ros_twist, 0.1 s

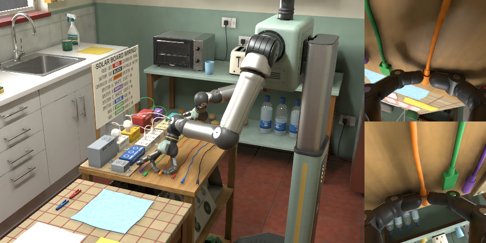R 531 -228 6, 26 -47 -85, 97 9 25, 6, tips 0 -14 129, 23 102 129, 0 10 131, -23 102 129. L 458 345 6, 9 53 -84, -95 -21 -23, 6, tips 0 14 128, 23 -101 130, 0 -10 131, -23 -102 130. Base. Camera -393 1846 947, 41 -83 -37, -90 -45 1

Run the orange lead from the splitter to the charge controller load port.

right_twist: {linear: {x: 0.000, y: 0.000, z: 0.000}, angular: {x: 0.00, y: 0.00, z: 0.00}}
right_gripper: {position: 0.001}
right_thumb: {thumb_x: 0.000, thumb_y: 0.000, thumb_z: 0.000}
right_index: {index_x: 0.000, index_y: -0.012, index_z: 0.007}
right_middle: {middle_x: 0.000, middle_y: 0.000, middle_z: 0.000}
right_ring: {ring_x: 0.000, ring_y: 0.000, ring_z: 0.000}
left_twist: {linear: {x: 0.000, y: 0.000, z: 0.000}, angular: {x: 0.00, y: 0.00, z: 0.00}}
left_gripper: {position: 0.000}
left_thumb: {thumb_x: 0.000, thumb_y: 0.000, thumb_z: 0.000}
left_index: {index_x: 0.000, index_y: 0.011, index_z: 0.008}
left_middle: {middle_x: 0.000, middle_y: 0.000, middle_z: 0.000}
left_ring: {ring_x: 0.000, ring_y: 0.000, ring_z: 0.000}
cmd_vel: {linear: {x: 0.000, y: 0.000}, angular: {z: 0.00}}
